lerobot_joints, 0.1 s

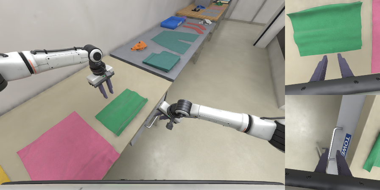R joints 50 40 -83 99 -136 54 -79, 481 -109 757, 34 26 -90, 48 78 40, 26. L joints 89 31 -105 72 94 -75 -84, 560 208 890, 0 0 -100, -82 57 0, 36. Torso joints 409. Base. Head 0 50. Camera 147 0 1373, 64 0 -77, 0 -100 0
{"right_j1.pos": 49.8, "right_j2.pos": 39.7, "right_j3.pos": -83.2, "right_j4.pos": 99.3, "right_j5.pos": -136.4, "right_j6.pos": 53.9, "right_j7.pos": -79.4, "right_grip.pos": 20, "left_j1.pos": 88.9, "left_j2.pos": 30.8, "left_j3.pos": -104.5, "left_j4.pos": 71.8, "left_j5.pos": 94.1, "left_j6.pos": -75.2, "left_j7.pos": -84.2, "left_grip.pos": 28, "t1.pos": 408.5, "forward.pos": 0.0, "left.pos": 0.0, "turn_left.pos": 0.0, "pan.pos": 0.1, "tilt.pos": 50.0}

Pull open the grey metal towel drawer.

{"right_j1.pos": 49.0, "right_j2.pos": 38.7, "right_j3.pos": -83.5, "right_j4.pos": 97.7, "right_j5.pos": -137.2, "right_j6.pos": 52.9, "right_j7.pos": -79.5, "right_grip.pos": 20, "left_j1.pos": 88.9, "left_j2.pos": 30.8, "left_j3.pos": -104.5, "left_j4.pos": 71.8, "left_j5.pos": 94.1, "left_j6.pos": -75.2, "left_j7.pos": -84.2, "left_grip.pos": 28, "t1.pos": 408.5, "forward.pos": 0.0, "left.pos": 0.0, "turn_left.pos": 0.0, "pan.pos": 0.0, "tilt.pos": 50.0}
